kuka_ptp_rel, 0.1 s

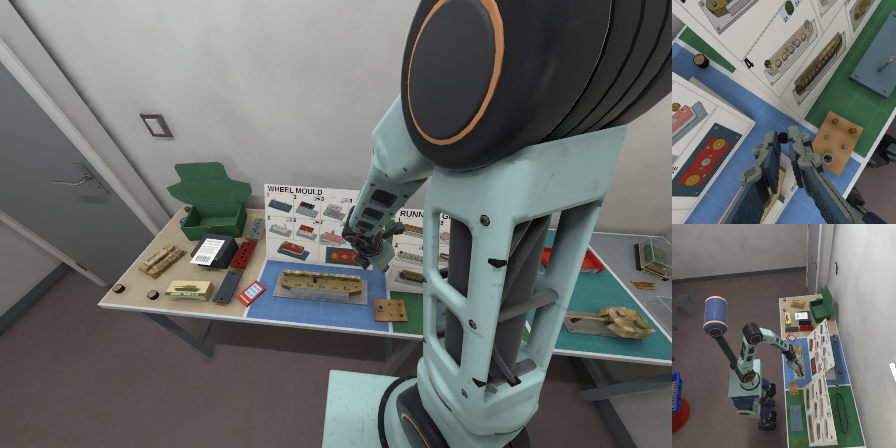R joints -31 16 -8 139 126 -25 -65, 399 44 162, 30 -28 -91, -67 -74 1, 12. Torso joints 409. Base. Head 6 46. Camera 0 143 747, 69 7 -72, 10 -100 0

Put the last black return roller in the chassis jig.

PTP_REL {A1 -3.48, A2 0.44, A3 -0.40, A4 -0.49, A5 -0.18, A6 1.38, A7 -2.31}
GRIP(0.0)
